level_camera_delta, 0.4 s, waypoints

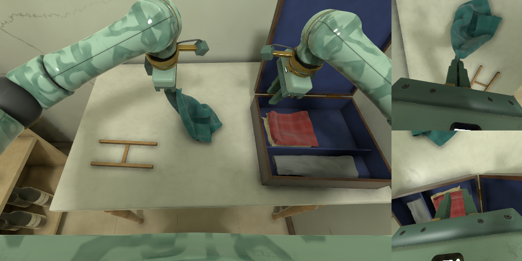R 224 409 375, -13 98 17, 3 -16 99, 26. L -69 383 382, 0 97 25, -1 25 -97, 2. Base. Head 0 58. Camera 567, 0 85 53, 100 0 0

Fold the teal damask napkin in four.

R475511505495500497500 L467536502500500500502 B500500500
